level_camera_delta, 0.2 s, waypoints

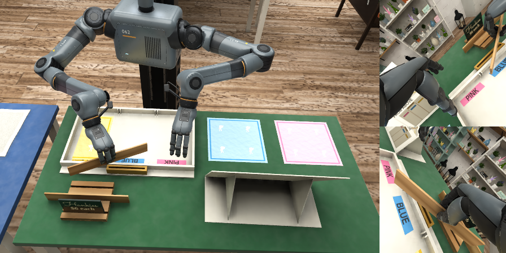R -262 920 666, 3 99 -12, 55 -12 -83, 2, tips 17 35 124, 24 54 125, 6 53 123, -13 50 121. L -3 851 701, 1 100 0, 21 -1 98, 96, tips 17 13 122, 29 -106 123, 6 -107 125, -18 -107 121. Base. Camera 1825, 3 74 67, 100 -4 0

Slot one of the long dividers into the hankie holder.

R556500567504452504499t502515495i499491496m500499500r500497499 L500500500499501500500t500500500r500500500 B500500500
